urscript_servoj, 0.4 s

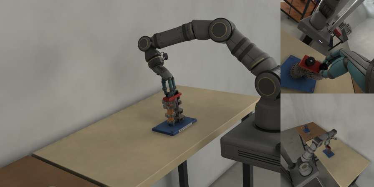R joints 5 41 25 66 5 105 -143, 449 107 155, 1 0 -100, -95 31 -1, 21, tips 13 22 105, 20 56 105, 5 55 106. Torso joints 542. Base. Camera -443 1202 624, 66 -69 -31, -74 -66 -11
servoj([0.0821, 0.7206, 0.4285, 1.1566, 0.0885, 1.8406, -2.5019])
rq_move(189)
set_thumb([0.013, 0.022, 0.105])
set_index([0.020, 0.056, 0.105])
set_middle([0.005, 0.055, 0.106])
set_torso([0.542])
set_base([0.000, 0.000, 0.0000])

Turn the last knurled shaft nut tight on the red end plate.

servoj([0.1261, 0.6723, 0.4103, 1.2313, 0.1869, 1.7488, -2.3661])
rq_move(246)
set_thumb([0.014, 0.045, 0.098])
set_index([0.019, 0.046, 0.103])
set_middle([0.005, 0.045, 0.102])
